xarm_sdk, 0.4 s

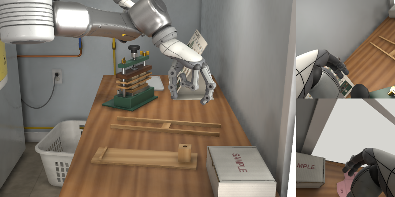R 703 -296 302, 0 0 -100, 86 -51 0, 66, tips 12 10 134, 26 92 136, 7 92 135, -11 44 71. L 548 559 322, 0 0 -100, -96 27 0, 62, tips 12 -12 134, 25 -90 135, 7 -90 135, -11 -43 70. Base. Camera 584 -1365 639, 1 95 -31, 100 -1 0
right.set_servo_cartesian([702.7, -295.6, 302.0, 179.9, 0.1, 59.4])
right.set_gripper_position(542)
right.move_thumb(11.9, 9.7, 134.0)
right.move_index(25.6, 91.8, 135.7)
right.move_middle(6.9, 92.2, 135.1)
right.move_ring(-10.8, 43.6, 71.4)
left.set_servo_cartesian([548.1, 559.5, 322.2, 179.9, 0.0, -105.7])
left.set_gripper_position(508)
left.move_thumb(12.2, -11.5, 133.6)
left.move_index(25.3, -89.7, 135.2)
left.move_middle(6.7, -89.7, 135.2)
left.move_ring(-10.7, -43.5, 70.3)
base.move(0.0, 0.0, 0.0)

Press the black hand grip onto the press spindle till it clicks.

right.set_servo_cartesian([702.9, -295.5, 301.7, 180.0, 0.0, 59.4])
right.move_thumb(11.8, 10.0, 133.9)
right.move_middle(6.9, 92.3, 135.1)
right.move_ring(-10.8, 43.9, 71.0)
left.set_servo_cartesian([548.3, 559.0, 381.9, 179.8, -0.1, -105.7])
left.set_gripper_position(507)
left.move_thumb(12.0, -12.1, 133.6)
left.move_index(25.4, -89.3, 135.2)
left.move_ring(-10.7, -43.5, 71.4)
